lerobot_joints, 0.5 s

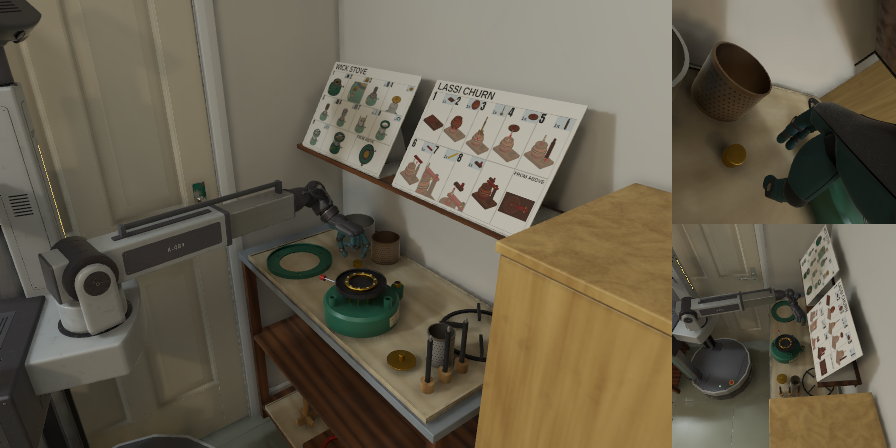R joints -25 88 205 -44 -75 67, 773 192 79, 2 -19 -98, 78 -60 14, 45, tips 15 17 122, 24 77 123, 6 76 123, -9 31 77, -18 32 70. Torso joints 589. Base. Camera 290 -1097 845, 28 86 -43, 95 -33 -3
{"j1.pos": -24.5, "j2.pos": 87.8, "j3.pos": 204.9, "j4.pos": -44.1, "j5.pos": -75.0, "j6.pos": 67.0, "grip.pos": 48, "thumb_x.pos": 15.3, "thumb_y.pos": 16.6, "thumb_z.pos": 122.0, "index_x.pos": 23.7, "index_y.pos": 76.5, "index_z.pos": 122.8, "middle_x.pos": 6.5, "middle_y.pos": 76.5, "middle_z.pos": 122.6, "ring_x.pos": -8.6, "ring_y.pos": 31.0, "ring_z.pos": 77.3, "little_x.pos": -18.4, "little_y.pos": 31.9, "little_z.pos": 69.9, "t1.pos": 589.2, "forward.pos": 0.0, "left.pos": 0.0, "turn_left.pos": 0.0}

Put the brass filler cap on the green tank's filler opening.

{"j1.pos": -25.3, "j2.pos": 86.5, "j3.pos": 222.5, "j4.pos": -44.0, "j5.pos": -76.0, "j6.pos": 68.8, "grip.pos": 50, "thumb_x.pos": 15.3, "thumb_y.pos": 16.8, "thumb_z.pos": 122.0, "index_x.pos": 24.0, "index_y.pos": 77.7, "index_z.pos": 123.0, "middle_x.pos": 6.4, "middle_y.pos": 77.9, "middle_z.pos": 123.0, "ring_x.pos": -8.7, "ring_y.pos": 31.0, "ring_z.pos": 78.4, "little_x.pos": -17.6, "little_y.pos": 32.3, "little_z.pos": 70.8, "t1.pos": 589.2, "forward.pos": 0.1, "left.pos": 0.0, "turn_left.pos": 0.0}
